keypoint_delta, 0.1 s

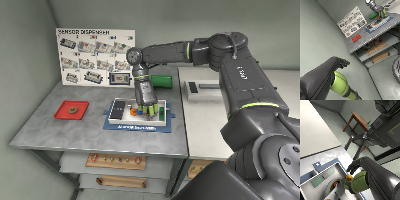R -1 466 399, -1 100 0, 33 0 -95, 26, tips 30 28 123, 24 69 125, 6 69 126, -10 40 66, -21 39 59. L -481 267 -124, 0 100 0, 7 0 -100, 96, tips 15 12 123, 21 -106 124, 4 -106 125, -13 -107 122, -28 -104 102. Base. Head -36 45. Camera 1343, 0 71 71, 100 0 0

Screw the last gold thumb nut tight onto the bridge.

R493501499478499493519501509t479496501i500500500m500500500r500500500l500500500 L497501500501501500501501500 B500500501 E501500
